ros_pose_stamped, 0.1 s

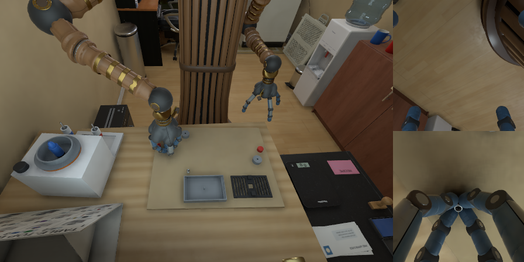R 562 -208 810, 0 0 -100, 92 38 0, 9, tips 0 -14 179, 14 0 178, 0 14 179, -15 0 179. L 201 323 752, 0 11 -99, 20 -97 -10, 195, tips 0 110 179, 110 0 179, 0 -110 179, -110 0 179. Base. Camera 1036 -111 1492, -65 4 -76, 1 100 4
right_pose: {position: {x: 0.5621, y: -0.2083, z: 0.8101}, orientation: {x: -0.555, y: -0.832, z: -0.002, w: 0.001}}
right_gripper: {position: 0.0089}
right_thumb: {thumb_x: 0.0000, thumb_y: -0.0141, thumb_z: 0.1793}
right_index: {index_x: 0.0141, index_y: -0.0003, index_z: 0.1783}
right_middle: {middle_x: 0.0002, middle_y: 0.0144, middle_z: 0.1792}
right_ring: {ring_x: -0.0150, ring_y: 0.0001, ring_z: 0.1792}
left_pose: {position: {x: 0.2007, y: 0.3228, z: 0.7516}, orientation: {x: -0.993, y: -0.102, z: -0.004, w: 0.053}}
left_gripper: {position: 0.1954}
left_thumb: {thumb_x: 0.0000, thumb_y: 0.1098, thumb_z: 0.1788}
left_index: {index_x: 0.1098, index_y: 0.0000, index_z: 0.1788}
left_middle: {middle_x: 0.0000, middle_y: -0.1098, middle_z: 0.1788}
left_ring: {ring_x: -0.1098, ring_y: 0.0000, ring_z: 0.1788}
base: {forward: 0.0000, left: 0.0000, turn_left: 0.000}

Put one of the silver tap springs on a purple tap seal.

right_pose: {position: {x: 0.5622, y: -0.2148, z: 0.8292}, orientation: {x: -0.555, y: -0.832, z: -0.001, w: 0.001}}
right_gripper: {position: 0.0000}
right_thumb: {thumb_x: 0.0000, thumb_y: -0.0091, thumb_z: 0.1769}
right_index: {index_x: 0.0096, index_y: -0.0003, index_z: 0.1756}
right_middle: {middle_x: -0.0003, middle_y: 0.0064, middle_z: 0.1752}
right_ring: {ring_x: -0.0066, ring_y: 0.0002, ring_z: 0.1751}
left_pose: {position: {x: 0.2008, y: 0.3228, z: 0.7515}, orientation: {x: -0.993, y: -0.102, z: -0.004, w: 0.053}}
base: {forward: -0.0001, left: 0.0000, turn_left: 0.000}
